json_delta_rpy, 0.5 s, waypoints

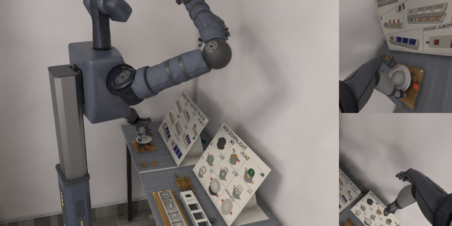R 475 -145 695, 15 1 -99, 99 6 15, 96, tips 15 -12 123, 21 106 124, 4 106 125, -13 107 122, -28 104 102. L 358 247 58, 5 -2 -100, -81 -59 -3, 84, tips 15 2 125, 24 -98 127, 6 -96 125, -10 -44 55, -22 -42 51. Base. Camera -387 -1243 1006, 47 77 -43, 86 -51 4

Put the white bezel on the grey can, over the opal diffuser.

{"right": {"position": {"x": 0.4, "y": -0.1, "z": -0.1}, "thumb": {"thumb_x": 0.0, "thumb_y": 0.1, "thumb_z": 0.0}}, "left": {"position": {"x": 0.2, "y": -0.2, "z": -2.8}, "rotation": {"roll": 1.0, "pitch": 1.0, "yaw": 0.0}, "thumb": {"thumb_x": -0.2, "thumb_y": 1.0, "thumb_z": 0.0}, "index": {"index_x": -0.1, "index_y": -1.0, "index_z": 0.0}, "middle": {"middle_x": 0.1, "middle_y": -1.1, "middle_z": 0.0}, "ring": {"ring_x": -0.1, "ring_y": -0.2, "ring_z": -0.1}, "little": {"little_x": 0.3, "little_y": 0.0, "little_z": -0.1}}}
